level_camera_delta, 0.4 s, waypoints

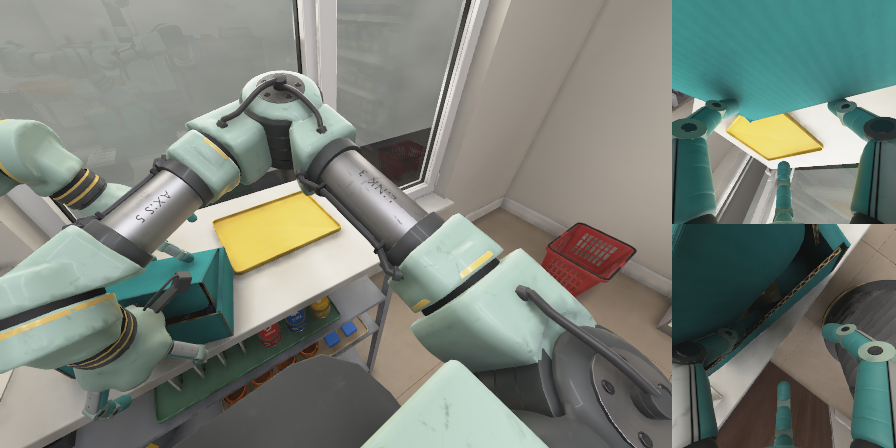R -267 407 159, -18 96 22, 55 29 -78, 96, tips 0 -56 147, 48 28 147, -49 28 147. L -316 358 358, 39 90 20, -87 43 -23, 108, tips 0 62 147, 52 -33 147, -54 -32 146. Base. Camera 1288, 0 65 76, 100 0 0

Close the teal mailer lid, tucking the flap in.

R500495501501500500502t500498499i500500500m499500500 L500506498500500501506t500500500i514507499m500500500 B500500500
